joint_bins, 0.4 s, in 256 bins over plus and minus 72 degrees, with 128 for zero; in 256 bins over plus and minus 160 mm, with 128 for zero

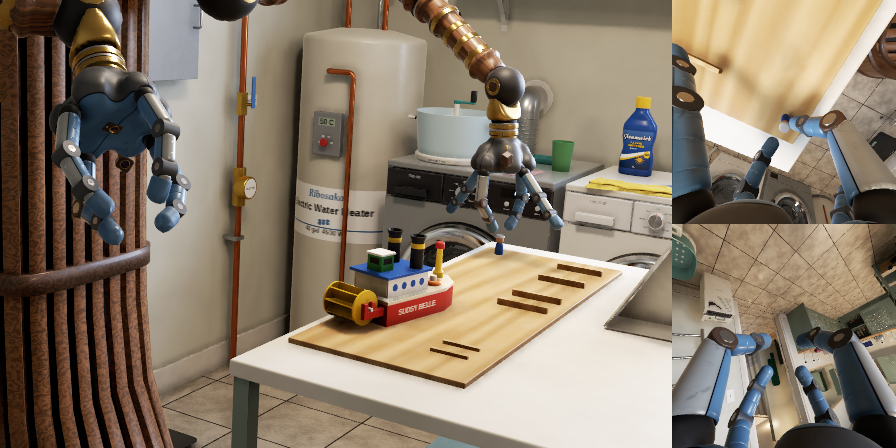R joints 97 92 -100 142 35 -75 63, 566 -542 279, 63 -39 -67, 74 3 68, 56, tips 0 -38 179, 38 0 179, 0 38 179, -38 0 179. L joints 83 102 -123 104 95 -51 87, 537 608 76, 8 -3 -100, -34 -94 0, 29, tips 0 25 179, 145 0 159, 0 -24 179, -145 0 159. Torso joints 404. Base. Camera 1259 -1305 498, -49 84 -22, 86 52 6

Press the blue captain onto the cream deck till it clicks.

128 128 128 128 128 128 128 73 128 128 128 128 128 128 128 128 128 128 128 128 128 126 127 127 126 129 129 38 128 128 128 128 128 128 128 128 128 128 128 128 128 128 128 128
